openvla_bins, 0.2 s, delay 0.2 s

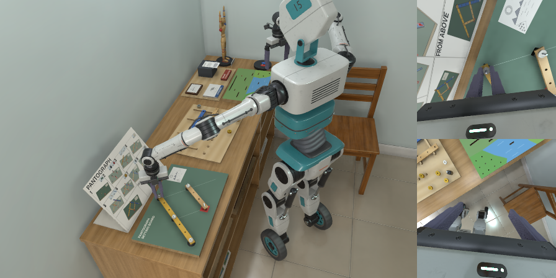R 389 -433 1986, 8 75 66, 84 -40 36, 128. L -240 270 1683, 8 75 66, 97 -20 11, 18. Base. Camera 1344, -8 -75 -66

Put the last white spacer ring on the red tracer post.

128 128 128 128 128 128 255 128 125 125 128 128 128 64 128 128 128
